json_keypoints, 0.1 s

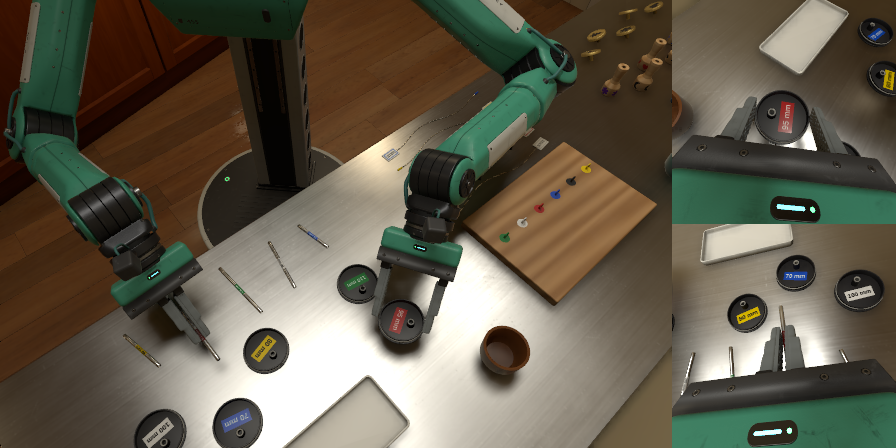R 707 57 53, 49 55 -67, 72 -69 -4, 5. L 655 349 53, 74 -17 -65, -28 -96 -7, 66. Camera 927 276 696, -55 -5 -83, -9 100 0
{"right": {"points": [647.7, -9.5, 133.4, 698.1, 65.1, 53.1, 715.8, 48.2, 52.3]}, "left": {"points": [565.6, 370.0, 130.5, 642.7, 308.5, 50.0, 666.8, 390.4, 55.8]}}

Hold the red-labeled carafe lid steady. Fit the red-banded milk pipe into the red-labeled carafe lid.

{"right": {"points": [645.6, -1.5, 180.1, 685.4, 73.6, 94.8, 699.6, 59.9, 91.7]}, "left": {"points": [560.4, 351.1, 157.9, 635.0, 298.5, 71.4, 662.4, 367.7, 86.2]}}
